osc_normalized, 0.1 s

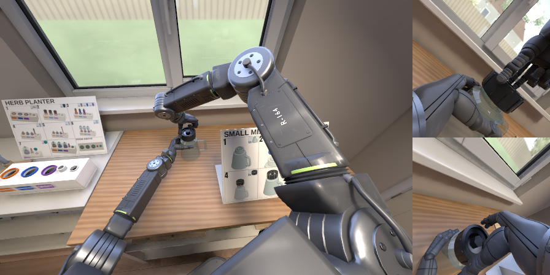R 602 -210 961, -1 0 -100, 36 -93 0, 81, tips 13 -10 103, 20 90 104, 5 90 105, -8 33 55, -18 33 50. L 604 -206 895, -2 -100 -7, -100 2 0, 80, tips 14 10 103, 18 -82 105, 4 -84 106, -10 -86 103, -23 -88 85. Base. Head -29 43. Camera 127 -42 1375, 64 -36 -68, -49 -87 0

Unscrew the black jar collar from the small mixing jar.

[0.001, 0.000, -0.003, 0.000, 0.000, 0.000, -1.00, 0.000, 0.034, 0.004, 0.000, -0.031, 0.003, 0.000, -0.023, 0.000, 0.000, 0.000, 0.000, 0.000, 0.000, 0.000, 0.000, 0.000, 0.000, 0.000, 0.000, 0.000, -0.61, 0.000, 0.000, 0.000, 0.000, 0.000, 0.000, 0.000, 0.000, 0.000, 0.000, 0.000, 0.000, 0.000, 0.000, 0.000, 0.000, 0.000, 0.000, 0.000, 0.000]
